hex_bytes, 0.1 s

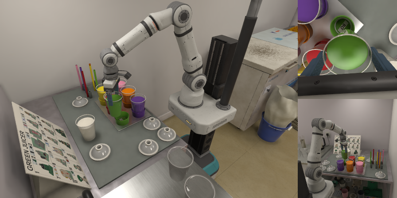R -178 563 771, 0 100 0, -16 0 -99, 90. Base. Camera 757, 0 59 80, 100 -1 0

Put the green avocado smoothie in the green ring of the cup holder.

8507D981F80080080035F800800800
